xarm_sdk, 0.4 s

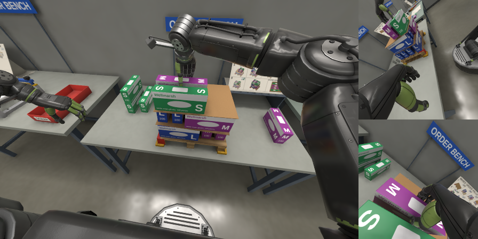R 590 71 383, 1 0 -100, 100 2 1, 46, tips 14 15 124, 21 76 125, 4 77 125, -13 77 122, -28 75 109. L 403 551 253, 0 0 -100, -37 93 0, 68, tips 15 -6 124, 21 -88 125, 4 -88 125, -13 -88 122, -27 -90 109. Base. Camera 103 15 656, 67 9 -73, 14 -99 0
right.set_servo_cartesian([589.8, 71.2, 383.1, 179.7, 0.2, 90.9])
right.set_gripper_position(410)
right.move_thumb(14.5, 15.3, 124.5)
right.move_index(20.9, 76.5, 125.4)
right.move_middle(4.1, 76.7, 125.3)
right.move_ring(-12.9, 76.6, 121.8)
right.move_little(-27.7, 75.0, 109.3)
left.set_servo_cartesian([402.5, 550.8, 253.1, 180.0, 0.2, -158.4])
left.set_gripper_position(600)
left.move_thumb(14.9, -5.5, 124.3)
left.move_index(21.2, -88.1, 125.5)
left.move_middle(4.2, -88.5, 125.1)
left.move_ring(-12.7, -88.3, 121.9)
left.move_little(-26.9, -89.9, 108.9)
base.move(0.0, 0.0, 0.0)

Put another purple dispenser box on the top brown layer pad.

right.set_servo_cartesian([591.5, 71.5, 379.1, 179.7, 0.1, 90.9])
right.set_gripper_position(472)
right.move_thumb(14.2, 10.5, 124.6)
right.move_index(20.9, 81.1, 125.6)
right.move_middle(3.9, 81.0, 125.6)
right.move_ring(-13.0, 81.3, 121.8)
right.move_little(-27.7, 79.5, 109.3)
left.set_servo_cartesian([402.4, 550.8, 253.2, 180.0, 0.2, -158.4])
left.set_gripper_position(602)
left.move_index(21.1, -88.3, 125.5)
left.move_middle(4.2, -88.8, 125.1)
left.move_ring(-12.7, -88.5, 121.9)
left.move_little(-27.0, -90.8, 108.8)
base.move(0.2, 0.0, 0.0)
